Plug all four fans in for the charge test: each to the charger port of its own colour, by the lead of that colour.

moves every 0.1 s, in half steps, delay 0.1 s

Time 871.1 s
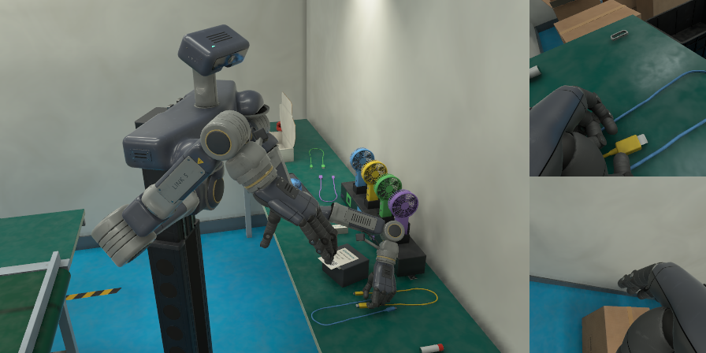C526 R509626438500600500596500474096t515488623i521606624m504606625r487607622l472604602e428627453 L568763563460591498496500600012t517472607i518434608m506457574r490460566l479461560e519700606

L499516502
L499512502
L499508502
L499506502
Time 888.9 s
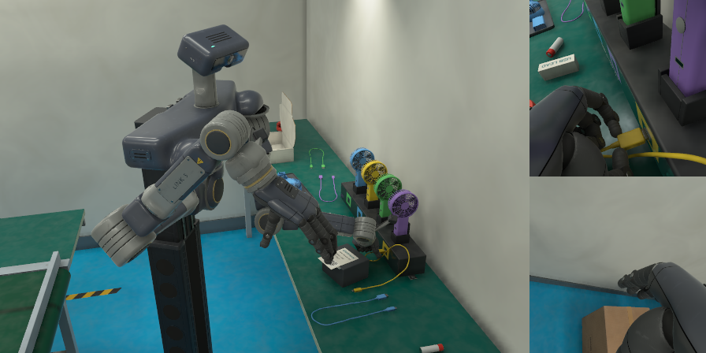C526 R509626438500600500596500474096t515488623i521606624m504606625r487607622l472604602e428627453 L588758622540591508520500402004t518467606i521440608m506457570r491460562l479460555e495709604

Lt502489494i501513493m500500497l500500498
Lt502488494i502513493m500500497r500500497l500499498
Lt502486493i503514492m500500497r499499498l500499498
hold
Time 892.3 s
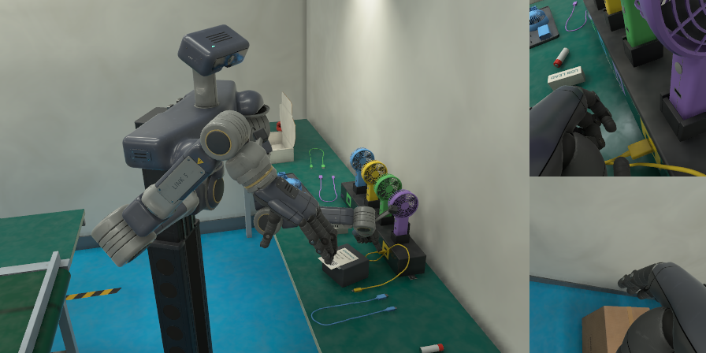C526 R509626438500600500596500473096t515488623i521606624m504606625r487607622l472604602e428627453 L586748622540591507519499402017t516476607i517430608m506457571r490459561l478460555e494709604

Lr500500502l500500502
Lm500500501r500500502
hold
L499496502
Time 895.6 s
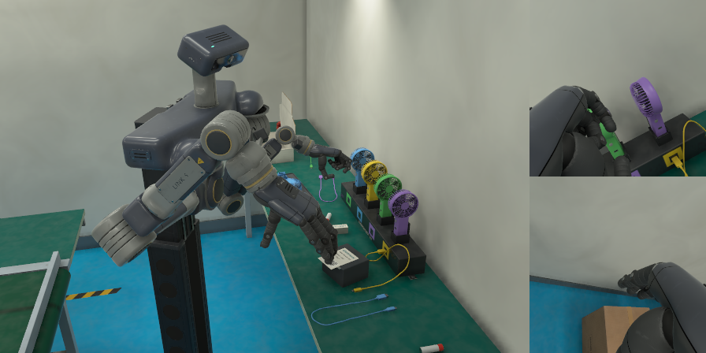C526 R509626438500600500596500474096t515488623i521606624m504606625r487607622l472604602e428627453 L556690640538588473408537490017t517475606i517430608m506456574r490460566l478461559e457708639

B496517507
B495524510
B493530513
B492536516
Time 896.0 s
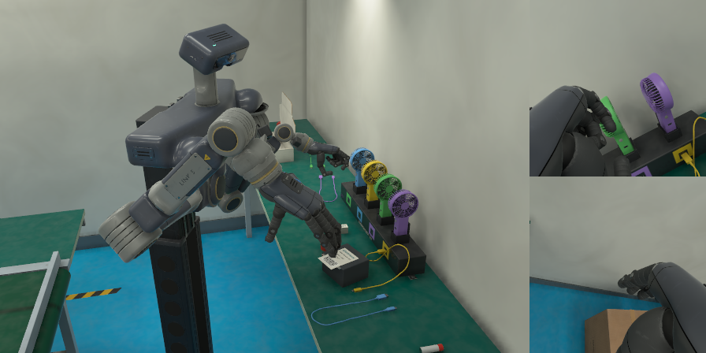C526 R512626446500600500597500475096t515488623i521606624m504606625r487607622l472604602e431627460 L555690649539588474408537488017t517475606i517430608m506456574r490460566l478461559e456708646

B490541518
B489547520
B488552522
B487556524
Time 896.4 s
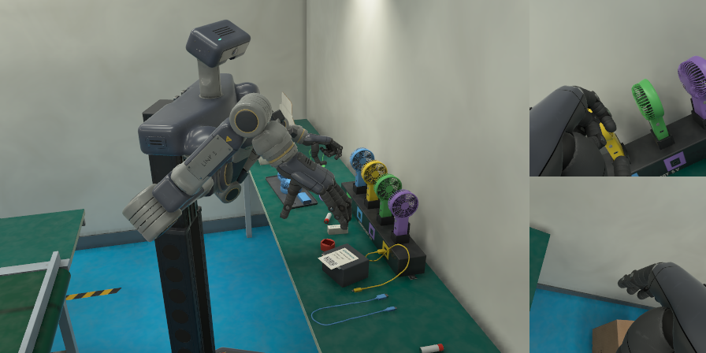C526 R521626472500600500598500482096t515488623i521606624m504606625r487607622l472604602e440627483 L551690677541588476409537482017t517475606i517430608m506456574r490460566l478461559e452708671

B485559526
B484563528
B484566529
B484568529
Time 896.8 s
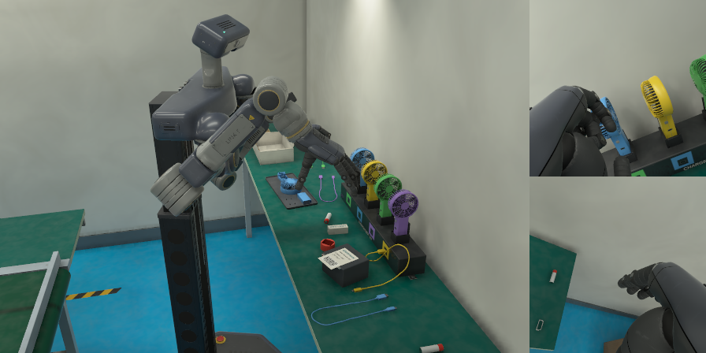C526 R529626501500600500599500489096t515488623i521606624m504606625r487607622l472604602e446627504 L544690708542588479410537476017t517475606i517430608m506456574r490460566l478461559e447708692

B483569530
B483569530
B483569530
B483569530
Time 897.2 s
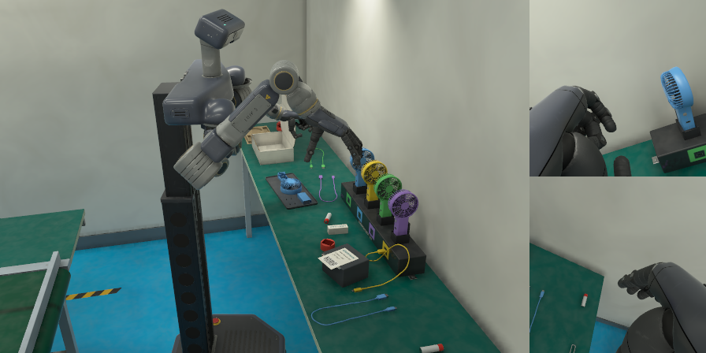C526 R537626545500600500600500499096t515488623i521606624m504606625r487607622l472604602e455627543 L530690752544588483413537467017t517475606i517430608m506456574r490460566l478461559e434708730

B483568530
B484565529
B485562527
B485560526
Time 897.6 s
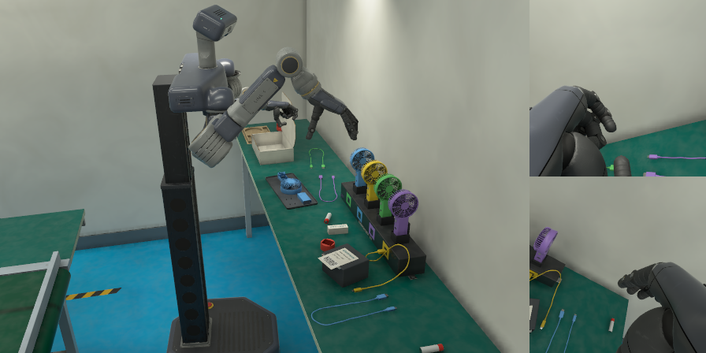C526 R539626584500600500600500508096t515488623i521606624m504606625r487607622l472604602e458627574 L514690790545588487417537459017t517475606i517430608m506456574r490460566l478461559e421708758

B486556524
B488551522
B489546520
B490541518
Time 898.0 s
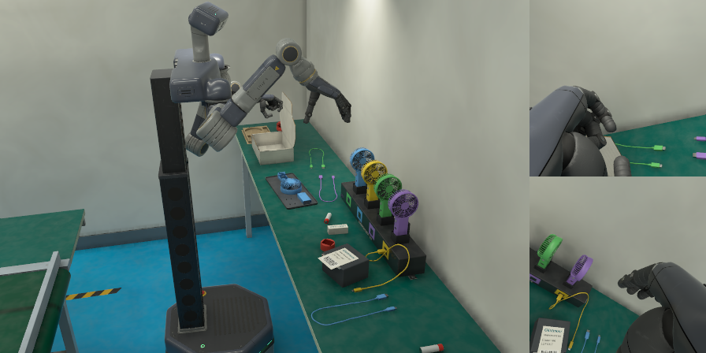C526 R539626612500600500599500514096t515488623i521606624m504606625r487607622l472604602e459627593 L501690816546588490420537454017t517475606i517430608m506456574r490460566l478461559e412708775

B492536516
L499498496500500500500 B494530513
B495523510
B496516507
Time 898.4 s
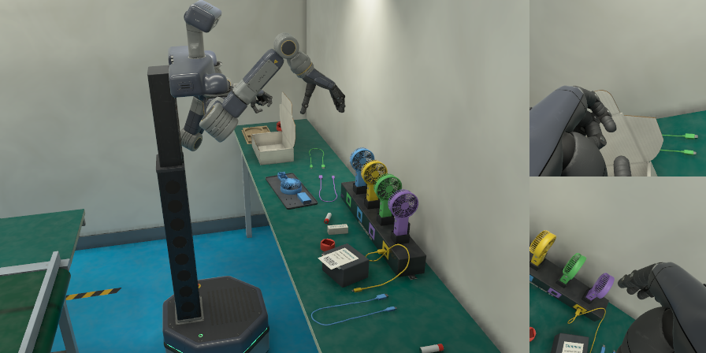C526 R538626633500600500598500519096t515488623i521606624m504606625r487607622l472604602e459627610 L490690835547588493422537450017t517475606i517430608m506456574r490460566l478461559e403708790

B498509504
hold
R500502494
hold
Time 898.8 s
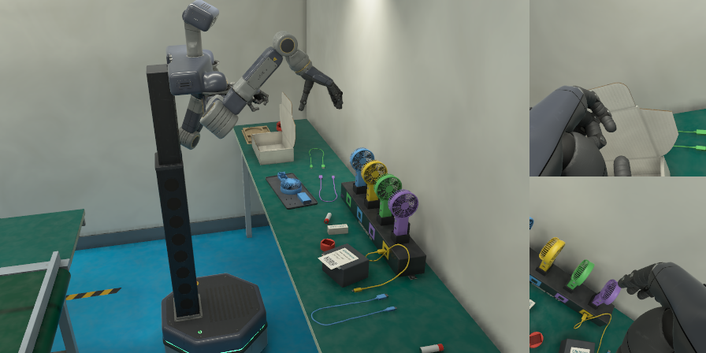C526 R537626639500600500598500520096t515488623i521606624m504606625r487607622l472604602e459627615 L486690840547588493423537448017t517475606i517430608m506456574r490460566l478461559e400708794

hold
hold
hold
hold
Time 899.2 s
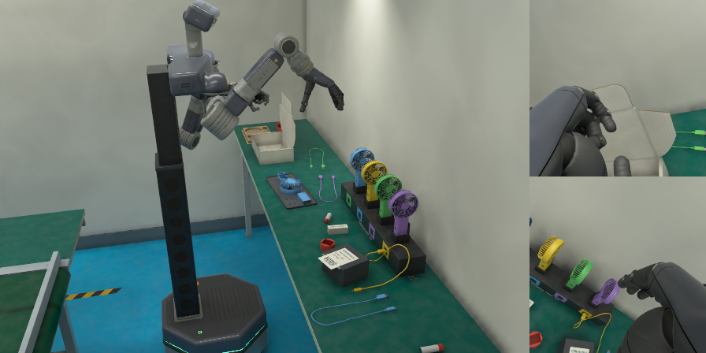C526 R538626638500600500598500520096t515488623i521606624m504606625r487607622l472604602e459627615 L487690839547588493423537449017t517475606i517430608m506456574r490460566l478461559e400708794

hold
hold
hold
Ri499500500m500490500r500497501
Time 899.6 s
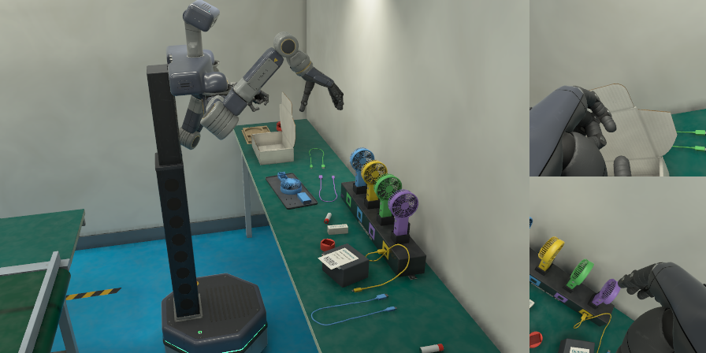C526 R538626638500600500598500520096t515488623i521606624m504606625r487607622l472604602e459627615 L487690839547588493423537449017t517475606i517430608m506456574r490460566l478461559e400708794

Ri497500500m500466493r500476499l501488505
Ri495500500m501445471r501442481l504457504
Ri495500500m502451457r502440455l507437480
Rm502473461r503462450l506450456
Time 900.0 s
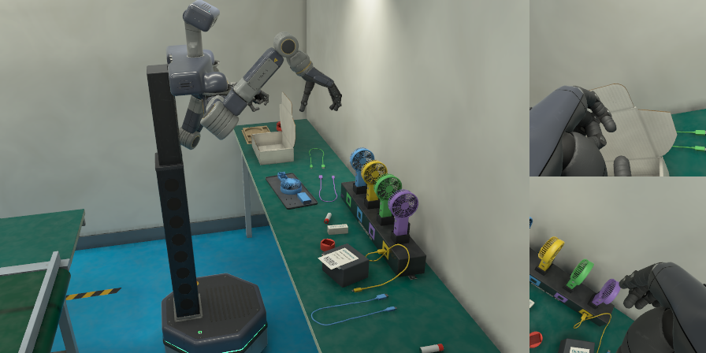C526 R538626638500600500598500520079t515488623i517605624m505559608r487562613l474575609e459627615 L487690839547588493423537449017t517475606i517430608m506456574r490460566l478461559e400708794

Rm501492480l503478458
Rm501497492r501499489l500498476
Rm500500495r500500498l500501494
Rr500501496l500501496
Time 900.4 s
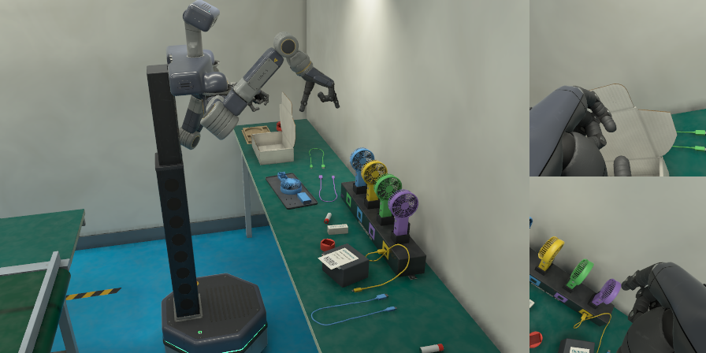C526 R538626638500600500598500520071t515488623i515605624m506543578r490539570l478538563e459627615 L487690839547588493423537449017t517475606i517430608m506456574r490460566l478461559e400708794

hold
Rr500500498
R493490506t500506502i500488502r500500499
R488470516t500512501i500483498r500500499
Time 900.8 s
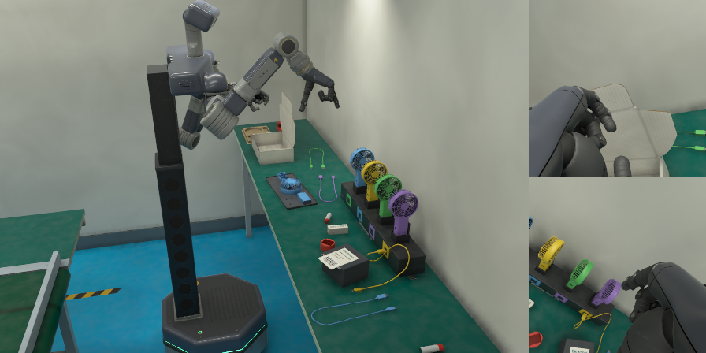C526 R538626638500600500598500520071t515488623i515605624m506544575r490540567l478539560e459627615 L487690839547588493423537449017t517475606i517430608m506456574r490460566l478461559e400708794

R482464538504502501500i500485496
R484488575506504500500t500511499i500488487e505488503
R489520601509506502500t500509495i501488485e509500502
R495544607509506502500t500511488i501489488e517510501
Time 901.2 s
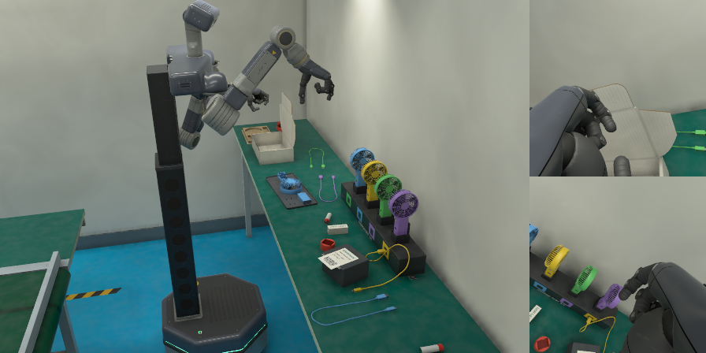C526 R535623650499600503598500518046t515502624i515583616m506544575r490540566l478539560e460624616 L487690839547588493423537449017t517475606i517430608m506456574r490460566l478461559e400708794

R500556604509506502500t500512484i501490495e521516500
R503562599511506501500t501510487i501492499e526516503
R503566597511506501500t501511493e530516504
R502570595509504502500t501509498e535514507
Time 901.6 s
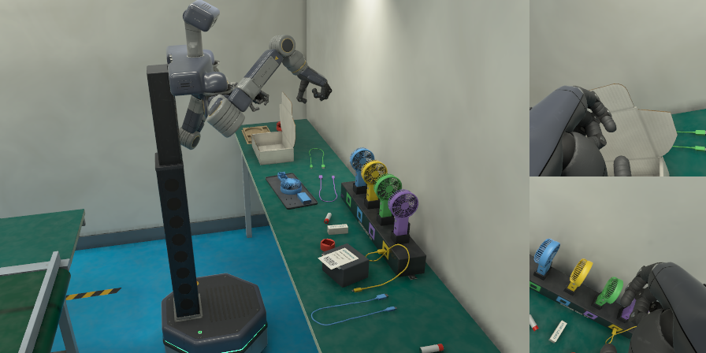C526 R536636673498599510599500514025t516517608i517570608m506544575r490540566l478539560e466627616 L487690839547588493423537449017t517475606i517430608m506456574r490460566l478461559e400708794

R503572593509504502500t500504499i501493498m500500499r500500499l501500499
R505572592508506500500t500496500i500499500r499500500l501500500
R507572591508506500500t500500499i500501500r499500500
R507574590508506500500t500505498i500497499r500500499e558508523
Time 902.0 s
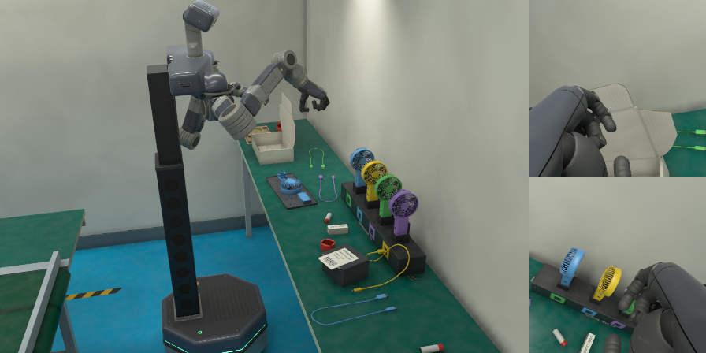C526 R537650691498599515599500511018t517522607i518566607m506544574r490540566l479539559e474629618 L487690839547588493423537449017t517475606i517430608m506456574r490460566l478461559e400708794

R506576588508504500500t501517495i502486494m500500498r500500497l500500498e563508530
R506576586508504500500t501502500i500501500m500500501r501500500l500499500e566516533
R506578586508506500500i499506502r500500501l500500501
R508578585508506500500l500500501
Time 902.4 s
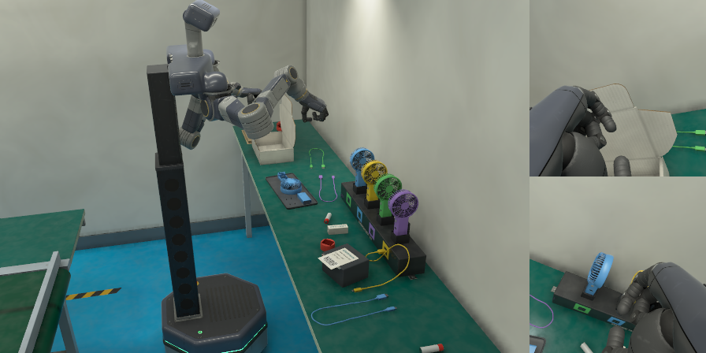C526 R539667711498598521600501507005t517532604i519559604m506544573r490540564l479539558e488632624 L487690839546588493423537449017t517475606i517430608m506456574r490460566l478461559e400708793

R510578585508506500500
R509580583508506498500
R508582581506504498500e559548568
R510582580506504500500e551550569 Le498498499
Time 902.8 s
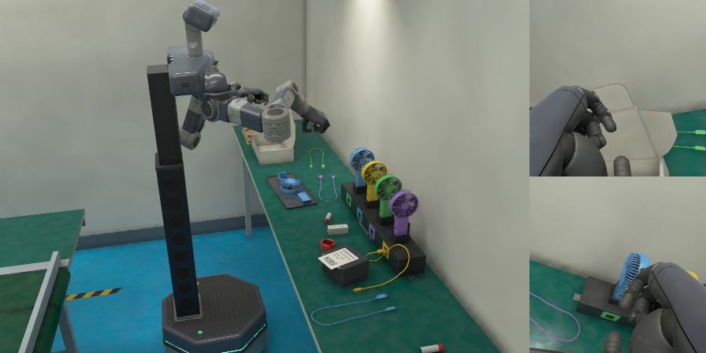C526 R542687732499596528600500503016t518525606i517568608m506544575r490540566l478539560e507643641 L487690839547588493423537449017t517475606i517430608m506456574r490460566l478461559e400707793

R510584578508504500500e541558571
R512586578508506498500e533564572
R512586578508506498500e527560573
R513588573506504500500e518558572
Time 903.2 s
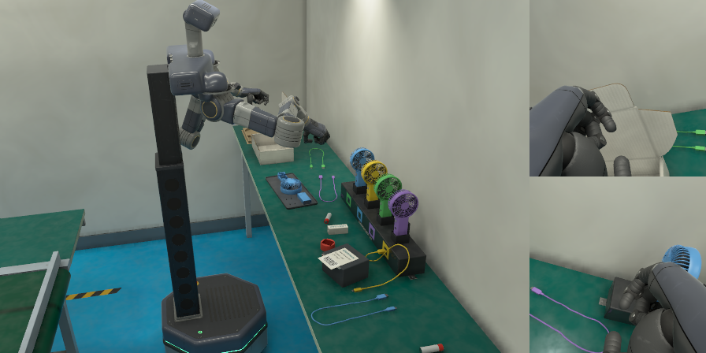C526 R545703748500595532600500500016t518525606i517568608m506544575r490540566l478539560e513653652 L487690839547588493423537449017t517475606i517430608m506456574r490460566l478461559e400707793

R514588571506504500500e510560570
R514590571506506498500e504560572
R515592566506506498500e497556571
R516594564506504498500e491552569
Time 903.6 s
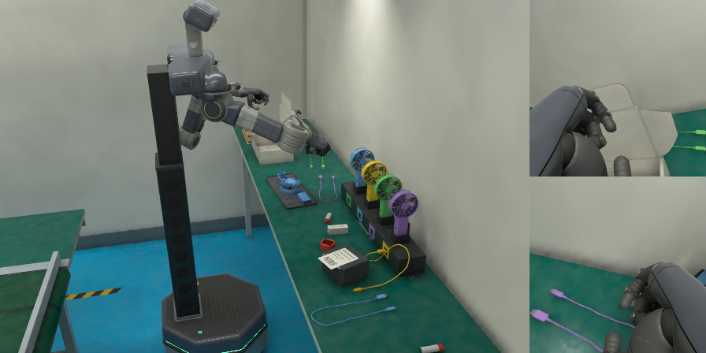C526 R548723764501593536600500497016t518525606i517568608m506544575r490540566l478539560e516665669 L487690840547588493423537449017t517475606i517430608m506456574r490460566l478461559e400708794

R518592555506504498500e487548564
R516584541506504498500e485542556
R516570529e485532544
R515552515e488522530
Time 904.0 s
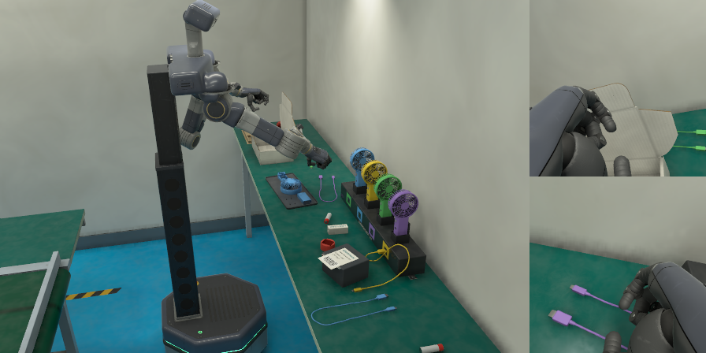C526 R551744777502592540600500495016t518525606i517568608m506544575r490540566l478539559e514676683 L487690840547588493423537448017t517475606i517430608m506456574r490460566l478461559e400708793

R511534503e492514517
R506514498
hold
hold
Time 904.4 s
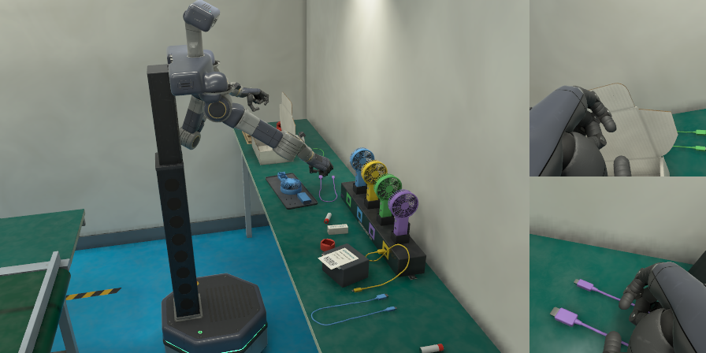C526 R553752780502592540600500495016t518525606i517568608m506544575r490540566l478539559e512679687 L487690840547588493423537449017t517475606i517430608m506456574r490460566l478461559e400708794

R499498498
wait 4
R500502506
R499508517502502499500
R499516527
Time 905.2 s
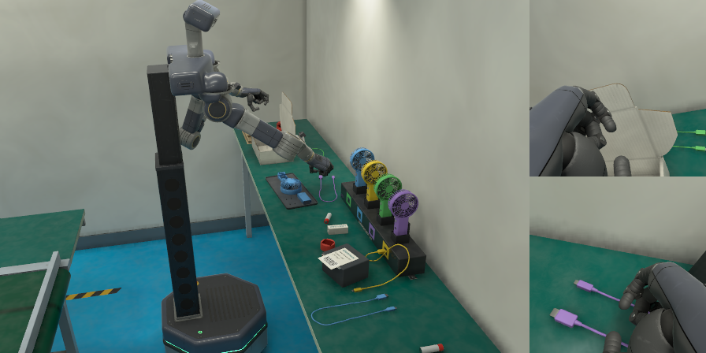C526 R553752780502591540600500494016t518525606i517568608m506544575r490540566l478539559e512679688 L487690839547588493423537449017t517475606i517430608m506456574r490460566l478461559e400708794

R501522533500502500500
R502524535
R501526533500502500500
R501528531
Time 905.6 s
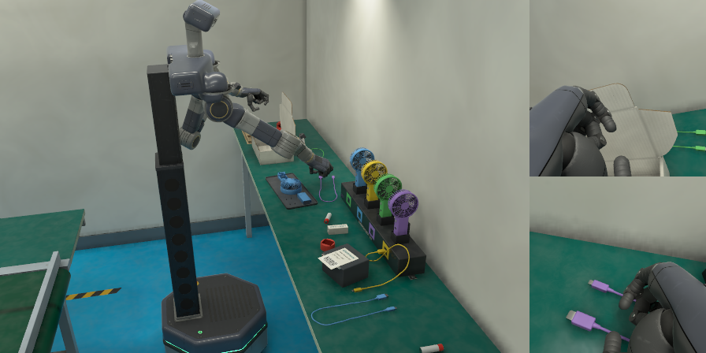C526 R554757787503591540600500493016t518525606i517568608m506544575r490540566l478539559e510681697 L487690840547588493423537449017t517475606i517430608m506456574r490460566l478461559e400708794

R499530527e486502548
R499526519502500499500e488500539
R501520510
R499518502
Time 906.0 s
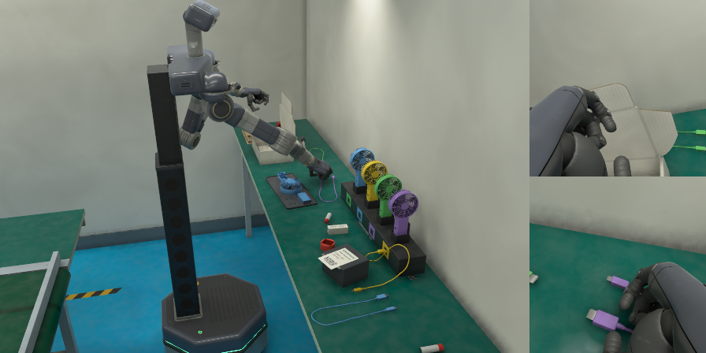C526 R554763794503591541600500493016t518525606i517568608m506544575r490540566l478539559e507682707 L487690840547588493423537449017t517475606i517430608m506456574r490460566l478461559e400708793

R498516499
R499512498
R499510498
hold
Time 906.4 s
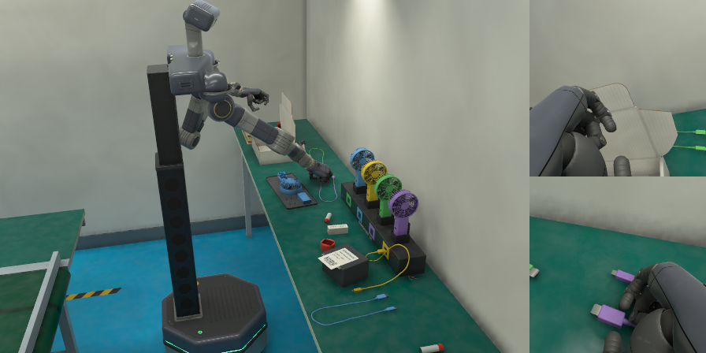C526 R554767794503591541600500492016t518525606i517568607m506544575r490540566l478539559e505683710 L487690840547588493423537449017t517475606i517430608m506456574r490460566l478461559e400708793

Rt499500501i500501501
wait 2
Rt498500501i499501501
hold
Rt499504501i500497501
Rt500505501i501496501
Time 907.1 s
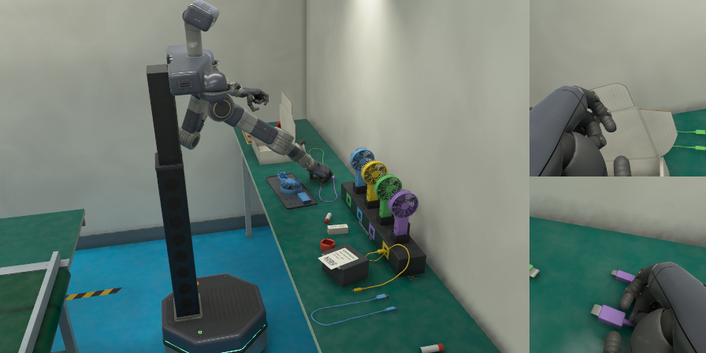C526 R554767794503591541600500493015t518525606i517568607m506544575r490540566l478539559e505683710 L487690840547588493423537449017t517475606i517430608m506456574r490460566l478461559e400708793

hold
Ri500495500
Ri500495500
Rt499502500i500495500
